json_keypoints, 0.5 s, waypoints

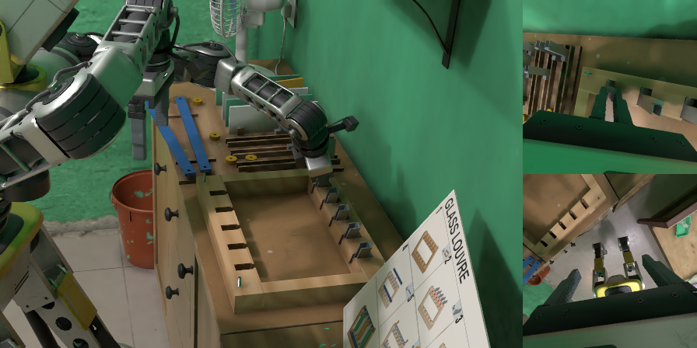R 278 -24 326, 0 0 -100, 0 -100 0, 110. L 531 358 73, 16 50 -85, 37 -83 -42, 13. Base. Camera 638 -1161 941, -13 86 -50, 98 18 5
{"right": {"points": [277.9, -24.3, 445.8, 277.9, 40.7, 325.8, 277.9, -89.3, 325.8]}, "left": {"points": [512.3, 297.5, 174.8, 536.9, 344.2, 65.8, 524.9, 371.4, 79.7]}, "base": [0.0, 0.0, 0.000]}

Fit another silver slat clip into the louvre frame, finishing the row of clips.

{"right": {"points": [278.0, -24.6, 446.1, 278.5, 40.2, 326.0, 278.5, -89.8, 326.2]}, "left": {"points": [513.0, 297.7, 175.0, 539.7, 338.2, 62.6, 522.1, 377.8, 82.9]}, "base": [-0.6, -0.2, 0.000]}
